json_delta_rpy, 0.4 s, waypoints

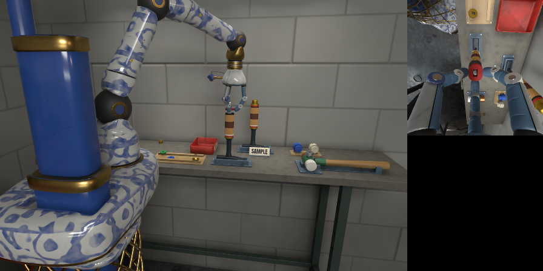R 366 -342 239, 0 3 -100, 86 -50 -2, 24, tips 0 -22 146, 20 12 146, -13 7 146. Base. Camera -684 -406 431, 95 16 -28, 17 -99 -1

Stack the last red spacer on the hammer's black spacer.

{"arm": {"position": {"x": 0.3, "y": 0.7, "z": -11.8}, "rotation": {"roll": -0.1, "pitch": -0.1, "yaw": 0.0}, "grip": 0.07, "thumb": {"thumb_x": 0.0, "thumb_y": 4.8, "thumb_z": -1.7}, "index": {"index_x": -5.0, "index_y": -5.0, "index_z": -2.1}, "middle": {"middle_x": 3.0, "middle_y": -1.0, "middle_z": -1.0}}, "base": {"forward": -0.1, "left": 0.0, "turn_left": 0.0}}
